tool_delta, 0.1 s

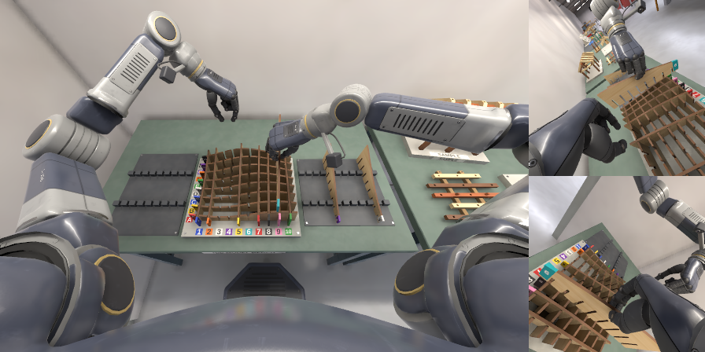R 45 415 337, -5 97 25, -100 -5 0, 1, tips 15 38 124, 23 54 125, 7 54 126, -10 43 56, -22 42 51. L -117 370 454, 0 100 -5, -100 0 0, 10, tips 15 -29 124, 15 -64 126, 7 -43 74, -10 -40 66, -22 -39 60. Base. Head 0 57. Camera 664, 0 84 54, 100 0 0

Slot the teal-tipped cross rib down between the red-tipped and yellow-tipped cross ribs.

R502552502500500500499t501518493i498491497m499490495r500499500l500500500 L500500500500500500501t500500500i500500500m500500500r500500500l501500499 B500500500
